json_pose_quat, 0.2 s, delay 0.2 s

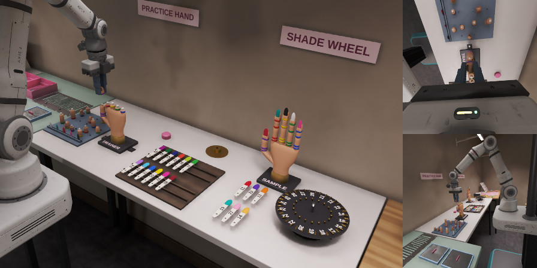R 503 136 1006, 1 0 -100, 100 1 1, 16. Base. Camera -357 -896 1558, 72 49 -49, 58 -82 4
{"arm": {"position": [0.503, 0.136, 1.006], "rotation": [0.004, 0.704, 0.710, 0.003], "gripper": 0.016}, "base": [0.000, 0.000, 0.000]}

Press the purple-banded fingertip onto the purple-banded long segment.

{"arm": {"position": [0.503, 0.138, 0.989], "rotation": [0.003, 0.704, 0.711, 0.003], "gripper": 0.000}}
